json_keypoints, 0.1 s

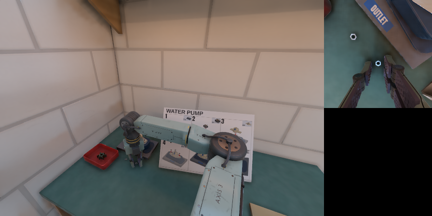R 695 110 18, 0 0 -100, 39 -92 0, 24. Base. Camera 248 -3 545, 90 -3 -44, -4 -100 0
{"arm": {"points": [694.9, 110.5, 138.4, 686.6, 130.2, 18.3, 703.8, 90.2, 18.4]}, "base": [0.0, 0.0, 0.000]}

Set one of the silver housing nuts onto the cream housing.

{"arm": {"points": [695.0, 110.3, 138.6, 690.1, 122.3, 18.5, 700.6, 97.9, 18.6]}, "base": [0.0, 0.1, 0.000]}
